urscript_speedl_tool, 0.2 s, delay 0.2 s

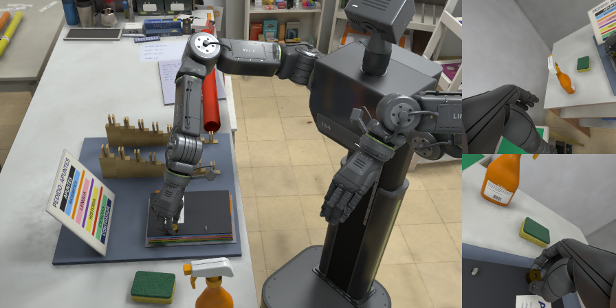R -134 928 788, 0 100 0, -46 0 -89, 12, tips 9 27 104, 20 52 106, 3 51 105, -8 34 50, -18 33 45. L 225 684 647, 0 100 0, 75 0 66, 81, tips 13 10 103, 18 -89 104, 3 -90 105, -11 -90 102, -24 -88 86. Base. Camera 990, 1 66 75, 100 -1 0

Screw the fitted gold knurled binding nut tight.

speedl(in_tool([0.000, -0.003, 0.002, 0.00, 0.00, 0.57]), a=5) # right
rq_move(255) # right
set_thumb([0.000, 0.000, 0.000]) # right
set_index([0.002, -0.006, -0.003]) # right
set_middle([-0.001, -0.002, 0.005]) # right
set_ring([0.000, 0.000, 0.000]) # right
set_little([-0.002, 0.005, -0.003]) # right
speedl(in_tool([0.000, 0.000, 0.000, 0.00, 0.00, 0.00]), a=5) # left
rq_move(0) # left
set_thumb([0.000, 0.000, 0.000]) # left
set_index([0.000, 0.000, 0.000]) # left
set_middle([0.000, 0.000, 0.000]) # left
set_ring([0.000, 0.000, 0.000]) # left
set_little([0.000, 0.000, 0.000]) # left
set_base([0.000, 0.000, 0.00])
